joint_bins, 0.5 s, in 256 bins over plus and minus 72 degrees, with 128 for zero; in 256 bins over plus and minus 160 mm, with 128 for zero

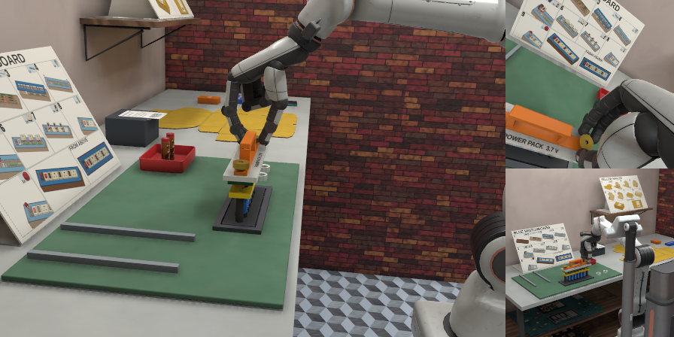R joints 10 -15 100 -20 68 -15, 541 -64 130, 0 1 -100, 98 -22 0, 18, tips 20 47 176, 34 86 178, 9 85 177, -14 57 85, -30 58 77. Torso joints 196. Base. Camera 439 896 368, 10 -95 -30, -99 -12 4

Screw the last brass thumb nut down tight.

105 138 119 66 164 210 5 128 122 130 128 131 129 128 132 130 128 130 125 127 129 126 128 128 128 128
